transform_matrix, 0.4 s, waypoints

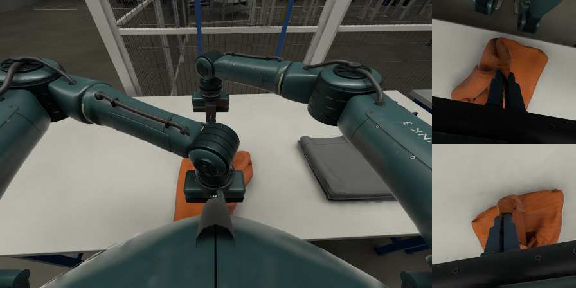R 556 16 964, 1 1 -100, 0 -100 -1, 3. L 265 2 965, 0 1 -100, 0 100 1, 5. Base. Head 0 48. Camera 108 -1 1360, 67 0 -74, 0 -100 0
right matrix: 1.000 0.004 0.007 0.556 0.004 -1.000 0.009 0.016 0.007 -0.009 -1.000 0.964; gripper: 0.003
left matrix: -1.000 -0.002 0.001 0.265 -0.002 1.000 0.007 0.002 -0.001 0.007 -1.000 0.965; gripper: 0.005
base: 0.000 0.000 0.000
head: -0.002 0.839

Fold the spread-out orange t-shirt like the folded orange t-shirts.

right matrix: 1.000 0.004 0.007 0.556 0.004 -1.000 0.007 0.016 0.007 -0.007 -1.000 0.964; gripper: 0.000
left matrix: -1.000 -0.003 0.000 0.265 -0.003 1.000 0.005 0.003 0.000 0.005 -1.000 0.965; gripper: 0.004
base: 0.002 0.061 0.002
